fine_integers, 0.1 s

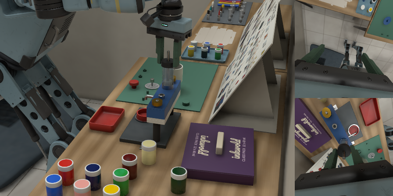R 580 -442 200, 0 0 -100, -96 27 0, 38. L 353 238 357, 0 0 -100, 0 -100 0, 110. Camera 849 -1649 703, -23 86 -45, 96 26 1
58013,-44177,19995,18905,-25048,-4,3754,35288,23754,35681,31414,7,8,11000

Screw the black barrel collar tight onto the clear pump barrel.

58083,-44092,20002,18900,-25054,-10,5254,35301,23781,35669,31412,42,6,11000
